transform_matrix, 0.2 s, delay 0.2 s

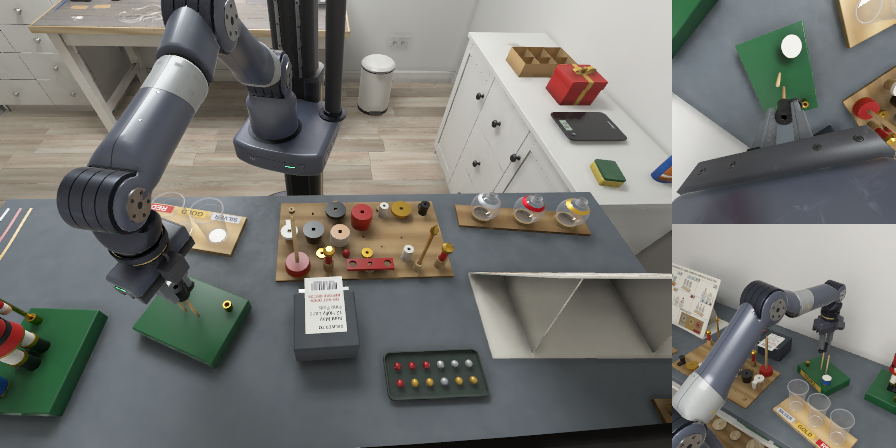R 667 75 161, -1 -1 -100, -99 11 0, 22. Base. Camera 839 378 667, -59 -13 -79, -25 97 3
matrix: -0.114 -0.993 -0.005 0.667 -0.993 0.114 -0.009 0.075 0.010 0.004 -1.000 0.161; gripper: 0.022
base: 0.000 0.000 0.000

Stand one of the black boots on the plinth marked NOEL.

matrix: -0.114 -0.993 -0.005 0.666 -0.993 0.114 -0.010 0.075 0.010 0.004 -1.000 0.117; gripper: 0.000
